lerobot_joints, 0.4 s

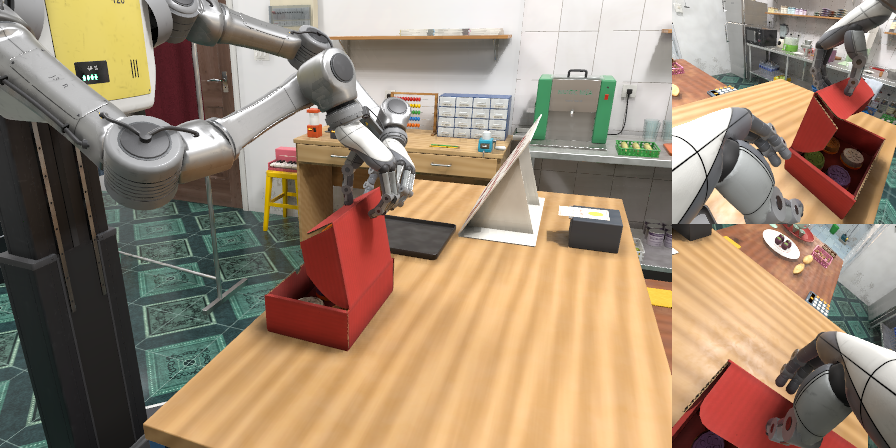R joints 55 11 -56 93 30 -100 73, 622 77 1069, -22 0 -98, 98 -1 -22, 38, tips 14 23 134, 24 78 136, 6 78 135, -11 78 131. L joints 43 69 -78 82 -25 37 131, 575 275 1017, -32 -55 -77, -86 51 0, 49, tips 13 -18 134, 25 -83 135, 6 -83 135, -11 -84 131. Torso joints 913. Base. Camera 944 -759 1366, -38 85 -35, 91 41 -1
{"right_j1.pos": 54.9, "right_j2.pos": 10.9, "right_j3.pos": -56.1, "right_j4.pos": 93.1, "right_j5.pos": 29.8, "right_j6.pos": -99.7, "right_j7.pos": 72.7, "right_grip.pos": 37, "right_thumb_x.pos": 14.1, "right_thumb_y.pos": 23.2, "right_thumb_z.pos": 134.2, "right_index_x.pos": 24.4, "right_index_y.pos": 77.7, "right_index_z.pos": 135.5, "right_middle_x.pos": 6.0, "right_middle_y.pos": 77.8, "right_middle_z.pos": 135.2, "right_ring_x.pos": -11.1, "right_ring_y.pos": 78.4, "right_ring_z.pos": 131.0, "left_j1.pos": 43.5, "left_j2.pos": 69.2, "left_j3.pos": -77.5, "left_j4.pos": 82.3, "left_j5.pos": -24.9, "left_j6.pos": 36.6, "left_j7.pos": 131.4, "left_grip.pos": 47, "left_thumb_x.pos": 13.3, "left_thumb_y.pos": -18.5, "left_thumb_z.pos": 133.9, "left_index_x.pos": 24.5, "left_index_y.pos": -83.3, "left_index_z.pos": 135.2, "left_middle_x.pos": 6.3, "left_middle_y.pos": -83.4, "left_middle_z.pos": 135.4, "left_ring_x.pos": -11.1, "left_ring_y.pos": -84.0, "left_ring_z.pos": 131.1, "t1.pos": 913.1, "forward.pos": 0.0, "left.pos": 0.0, "turn_left.pos": 0.0}

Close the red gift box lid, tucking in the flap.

{"right_j1.pos": 48.2, "right_j2.pos": 13.0, "right_j3.pos": -65.3, "right_j4.pos": 103.9, "right_j5.pos": 12.2, "right_j6.pos": -98.9, "right_j7.pos": 80.4, "right_grip.pos": 36, "right_thumb_x.pos": 14.1, "right_thumb_y.pos": 23.9, "right_thumb_z.pos": 134.3, "right_index_x.pos": 24.7, "right_index_y.pos": 77.0, "right_index_z.pos": 135.8, "right_middle_x.pos": 7.0, "right_middle_y.pos": 78.0, "right_middle_z.pos": 135.2, "right_ring_x.pos": -11.1, "right_ring_y.pos": 78.4, "right_ring_z.pos": 131.0, "left_j1.pos": 43.5, "left_j2.pos": 69.1, "left_j3.pos": -77.6, "left_j4.pos": 82.1, "left_j5.pos": -24.9, "left_j6.pos": 36.7, "left_j7.pos": 131.4, "left_grip.pos": 47, "left_thumb_x.pos": 13.2, "left_thumb_y.pos": -18.9, "left_thumb_z.pos": 134.3, "left_index_x.pos": 25.0, "left_index_y.pos": -82.9, "left_index_z.pos": 135.7, "left_middle_x.pos": 6.3, "left_middle_y.pos": -83.3, "left_middle_z.pos": 135.5, "left_ring_x.pos": -11.1, "left_ring_y.pos": -83.9, "left_ring_z.pos": 131.0, "t1.pos": 913.0, "forward.pos": 0.0, "left.pos": 0.1, "turn_left.pos": 0.0}
